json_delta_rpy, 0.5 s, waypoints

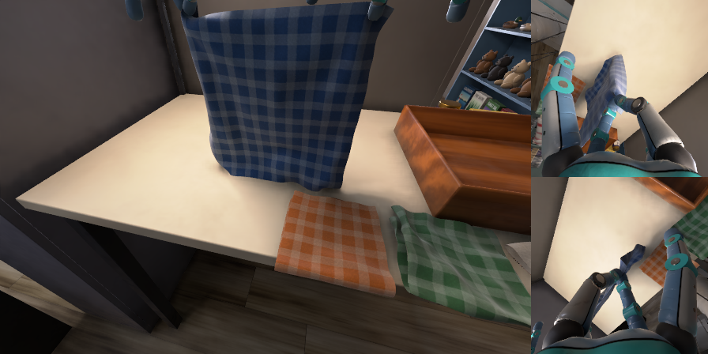R 483 -27 279, 37 1 -93, -91 22 -36, 0, tips 0 -5 124, 76 0 122, 0 3 127, -76 0 122. L 479 215 280, 10 -1 -99, 19 98 0, 0, tips 0 0 122, 75 0 122, 0 -8 126, -83 0 119. Base. Head 14 40. Camera 158 21 281, 74 19 -65, 25 -97 0

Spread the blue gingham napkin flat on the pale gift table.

{"right": {"position": {"x": 20.3, "y": -0.2, "z": -25.0}, "rotation": {"roll": 0.0, "pitch": 0.0, "yaw": 0.1}, "thumb": {"thumb_x": 0.0, "thumb_y": 17.4, "thumb_z": -10.4}, "middle": {"middle_x": 0.0, "middle_y": -27.8, "middle_z": -17.0}, "ring": {"ring_x": 0.0, "ring_y": 0.0, "ring_z": 0.1}}, "left": {"position": {"x": 18.9, "y": 0.5, "z": -24.6}, "rotation": {"roll": 0.0, "pitch": -0.1, "yaw": 0.0}, "thumb": {"thumb_x": 0.0, "thumb_y": -13.4, "thumb_z": -8.7}, "index": {"index_x": 0.6, "index_y": 0.0, "index_z": -0.3}, "middle": {"middle_x": 0.0, "middle_y": 26.5, "middle_z": -17.5}, "ring": {"ring_x": -1.4, "ring_y": 0.0, "ring_z": -1.3}}, "base": {"forward": -0.2, "left": 0.0, "turn_left": 0.0}, "head": {"pan": 0.0, "tilt": -0.1}}
